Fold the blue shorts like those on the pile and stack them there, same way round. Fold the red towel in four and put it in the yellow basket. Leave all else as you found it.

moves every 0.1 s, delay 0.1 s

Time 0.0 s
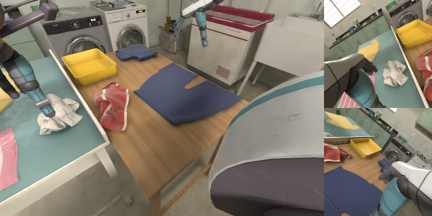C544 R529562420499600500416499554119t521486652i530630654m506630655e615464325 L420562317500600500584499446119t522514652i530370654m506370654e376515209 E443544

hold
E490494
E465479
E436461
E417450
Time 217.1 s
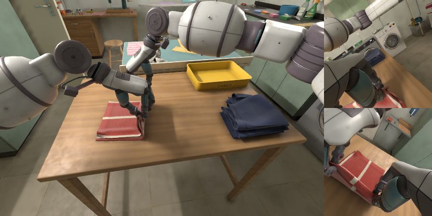C542 R479591382519598501402519491003t523543654i531566655m505566653e593536333 L483591342525597502404525492002t520463652i530439654m506440655e361571273 E490542

R479502498501500493500 L478503498500500493500
R479502498501500493500 L478503499501500493500
R479503498501500493500 L478504498501500493500e488508478
R479504498501500493500e470491505 L479504498500501492500e489507479
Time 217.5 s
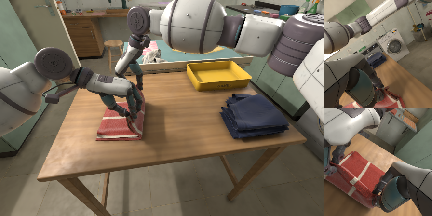C542 R469592381529596502405530491003t523543654i531566655m505566653e578532336 L472592341537593503407537493002t520462652i530439654m506440655e354577261 E490542

R479504499501500493500t504541482e469490504 L479505499500500492500
R480504499501500493500m501492496 L480506499500500493500
R481508499501500493500 L482509498500500494500
R482511499501500494500 L483511498501500493500
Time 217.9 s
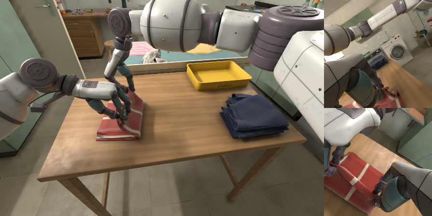C542 R462594381538592503408538492002t523543654i531565655m505566652e568530338 L465594340546589503411546493002t520462652i530439654m506439655e352579254 E490542

R482513499501500494500 L484512499501500493500
R482514499501500493500 L484514498500500493500
R482514499501500493500e468500500 L484514498500500494500
R483514498501500494500e472500499 L484514499500500494500
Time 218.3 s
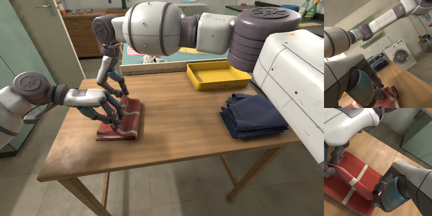C542 R454599380547588504412547493002t522542654i531565655m506566652e555530338 L458599340554584504416555494002t520461652i530439654m506439655e350585246 E490542

R485514499501499494500e474502498 L486514499500500494500
R486515499501499495500e473505499 L487515499500500495500
R487515499501500496500e476507499 L487514499500500496500
R488514499501500496500e479507498 L489512499500500497500
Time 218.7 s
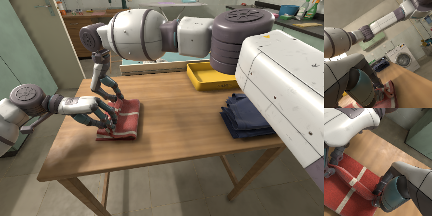C542 R448605380554584505416554493002t522542654i531565655m506565652e543531338 L452605339561579504421561494001t520461652i530440654m506439655e350589241 E490542

R491511500500500497500e482505498 L491510500501500497500
R494508500500500498500e489502498 L494508499
R497504500 L497505499500500499500
R499502500
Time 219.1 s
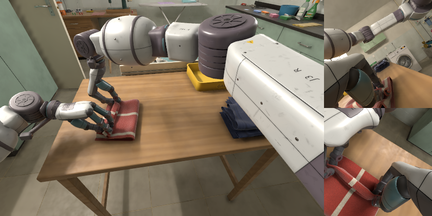C542 R444609379557582505419558493002t522542654i531565655m506565652e535534337 L449609339564577505424564494001t520461652i530439654m506439655e350592237 E490542

hold
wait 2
R500499500t503537485i497478490m501495498 L500499500t505469489i498520491m501509494
R500497500t501519493i498494496m500504500 L500497500t503483495i499503497m500496497
R500496500t499497498i498515501m500515502 L500497500t502501500i500484501m499483499
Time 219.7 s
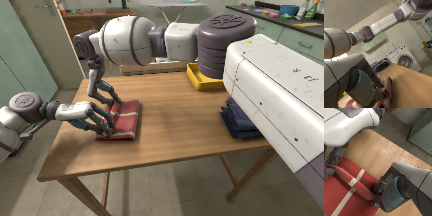C542 R444609379557582505419558493002t522542654i531565655m506566652e535534337 L449609339564576505424564494002t520461652i530439654m506439655e350592237 E490542

R500496500t499489499i499519500m500517502 L500498500t501508501i499478500m499480499
R500497500t500486499i499518499m500516501 L499498500t502511502i500479499m499481500
R499497500m500508500 L499498500t501510501i500485499m500490500
R498498500t500496500i500503499m500502500 L498498500t500503501i500496500
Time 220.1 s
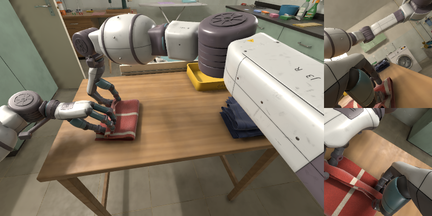C542 R444608379557582505419558493027t521535653i530582655m506583654e535533337 L449608339564576505424564494027t521466653i530419655m506419654e350592237 E490542

R497499500t500500501i500499500 L497498499m500501500
R495499499 L495499499t500499500
R494499499i500498500 L495499499i500502500
R494499499t500501500i500499500 L494499500i500501500
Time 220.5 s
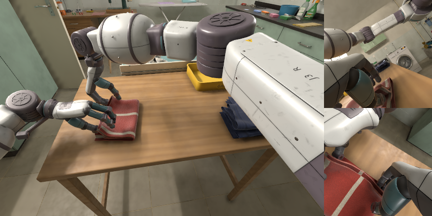C542 R443607379557582505419558493034t521531653i530585654m506585654e534533337 L447607338564576505424564494034t521469654i530415655m506415654e349591237 E490542

R495499500 L494499500
R496499500 Le498496500
hold
hold
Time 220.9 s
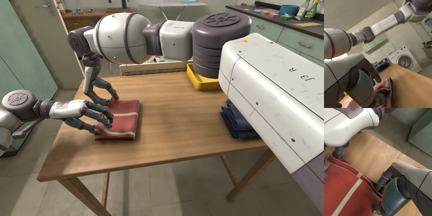C542 R441606379557582505419558493033t521531654i530584654m506585654e532533336 L445607338564576505424565494032t521468653i530416655m506416654e348590236 E490542

hold
R498500500 L497500500
R494500499 L493500500
R488500499500501501500 L488500499500499501500
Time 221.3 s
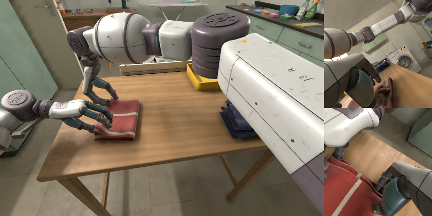C542 R440606379557582505419558493033t521531654i530584654m506585654e530533336 L444606338564576505424564494032t521468653i530416655m506416654e348590236 E490542

R484500499500501502500 L484500498500499502500
R481498498499501504500 L480498497500498504500
R481495498499501505500e489499498 L478496497499497505500
R485491499500502505500 L479492496499496506500
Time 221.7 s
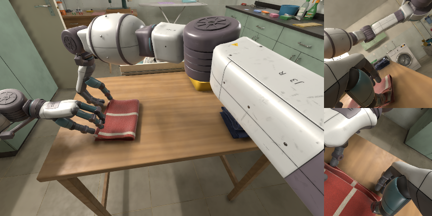C542 R433606378554584503416554494033t521531654i530584654m506585654e527534335 L437606338561579506421561492032t521469653i530416655m506416654e346588233 E490542

R491487499501504506500t500499500i500501500m500501500 L481490495499495507500t500501500i500499500m500499500e488478487
R497484500501505506500 L484486494498493507500e487475485
R502480502500507506500i500502500 L487482494498491508500t500502500i500498500m500498500
R504478503500507506500t500499500m500501500 L488480493498490508500
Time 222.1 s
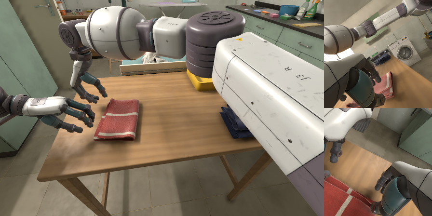C542 R429600378547588501412547500034t521531654i530585654m506585654e528532335 L429602336552585509417553483034t521469653i530415655m506415654e341579227 E490542

R505477503500507506500t500499500m500501500 L488478494498490508500i500498500m500498500
R505478503500508506500t500498500i500502500m500502500 L488478494498490508500t500501500
R505482503500508506500i500501500m500501500e519489502 L489478494498489508500t500502500i500498500m500498500
R506488503501508506500t500498500i500502500m500502500e521491502 L490481494497490508500
